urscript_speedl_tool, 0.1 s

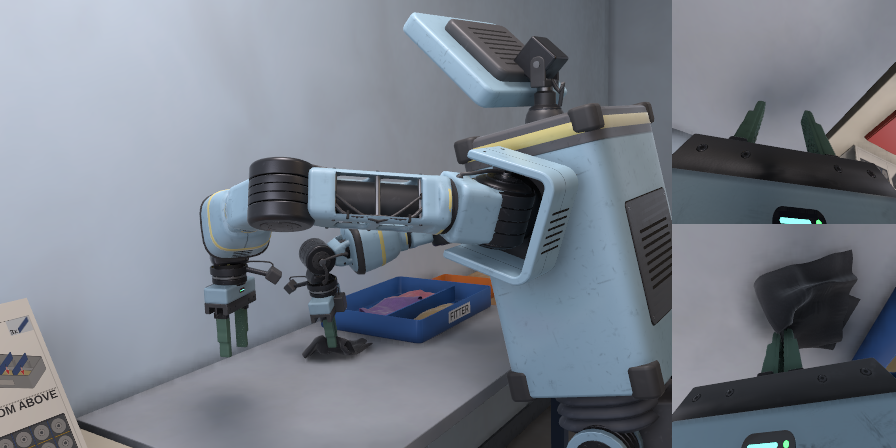R -31 493 1592, 12 98 16, 23 -18 95, 3. L -209 401 1293, 0 100 0, -36 0 -93, 51. Base. Camera 534, -1 14 99, 100 5 0

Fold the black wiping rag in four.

speedl(in_tool([-0.003, -0.110, 0.016, 0.08, 0.01, -0.07]), a=5) # right
rq_move(245) # right
speedl(in_tool([0.000, 0.000, 0.000, 0.00, 0.00, 0.00]), a=5) # left
rq_move(136) # left
set_base([0.000, 0.000, 0.00])
